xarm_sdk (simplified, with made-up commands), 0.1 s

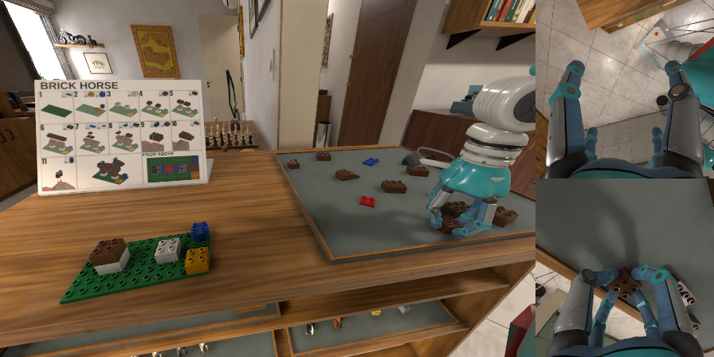R 186 -501 855, 1 0 -100, -50 -86 0, 29, tips 0 -21 124, 21 0 123, 0 22 124, -21 0 124. L 305 327 1307, 0 0 -100, 0 -100 0, 126, tips 0 73 123, 73 0 123, 0 -73 123, -73 0 123. Base. Head -35 28. Camera 151 -53 1099, 72 -51 -46, -58 -82 0
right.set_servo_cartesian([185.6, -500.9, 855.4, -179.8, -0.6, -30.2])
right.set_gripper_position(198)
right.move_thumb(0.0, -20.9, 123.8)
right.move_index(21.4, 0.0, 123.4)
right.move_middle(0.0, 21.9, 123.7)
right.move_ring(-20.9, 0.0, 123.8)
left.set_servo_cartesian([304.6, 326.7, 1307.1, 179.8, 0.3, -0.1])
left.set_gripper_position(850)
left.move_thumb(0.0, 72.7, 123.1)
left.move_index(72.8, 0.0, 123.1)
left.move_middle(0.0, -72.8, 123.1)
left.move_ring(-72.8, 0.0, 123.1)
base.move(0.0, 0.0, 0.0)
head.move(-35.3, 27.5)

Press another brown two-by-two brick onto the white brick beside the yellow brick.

right.set_servo_cartesian([185.6, -501.1, 855.0, -179.8, -0.6, -30.2])
right.set_gripper_position(73)
right.move_thumb(0.0, 3.4, 109.3)
right.move_index(-8.6, 0.0, 103.3)
right.move_middle(0.0, -10.9, 102.1)
right.move_ring(9.1, 0.0, 102.7)
left.set_servo_cartesian([304.6, 326.6, 1307.2, 179.8, 0.3, -0.1])
base.move(0.1, 0.0, 0.0)
head.move(-35.2, 27.5)
